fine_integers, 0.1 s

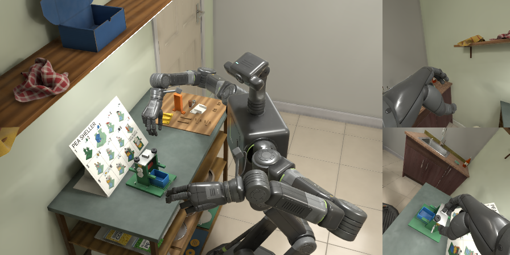R 359 -257 253, -4 12 -99, 56 82 8, 34, tips 15 23 125, 24 71 125, 6 72 126, -10 40 66, -22 40 59. L 333 420 508, 61 -45 -66, -80 -35 -50, 61, tips 15 -8 124, 24 -85 125, 6 -85 125, -10 -40 66, -21 -39 59. Base. Camera 406 1268 1382, -11 -80 -59, -99 16 -3
35931,-25688,25289,-9037,-29325,-1589,3380,1542,2262,12465,2364,7116,12520,625,7168,12563,-959,4015,6594,-2168,3954,5934,33349,41953,50833,-22012,17771,-12906,6143,1485,-828,12437,2386,-8473,12541,607,-8471,12528,-979,-4002,6578,-2145,-3947,5947,0,0,0

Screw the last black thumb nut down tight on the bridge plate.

37139,-24377,25613,-8550,-29834,-794,3380,1578,2238,12464,2357,7041,12515,622,7164,12566,-961,4029,6521,-2132,3953,5870,33332,41955,50817,-22025,17772,-12917,6158,1486,-813,12435,2384,-8489,12541,605,-8487,12531,-980,-4005,6589,-2129,-3947,5951,-4,-1,-1
